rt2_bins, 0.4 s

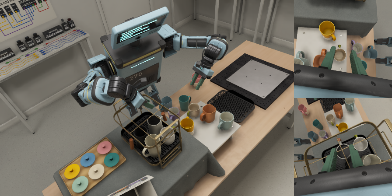R 564 -164 511, -1 56 -83, 100 2 0, 31. L 471 166 374, 1 -58 -82, -100 -2 0, 37. Base. Camera 1237 -399 1237, -68 23 -69, 47 87 -16

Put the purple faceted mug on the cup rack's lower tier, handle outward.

0 128 128 128 128 128 128 182 128 128 128 128 128 128 169 118 182 118
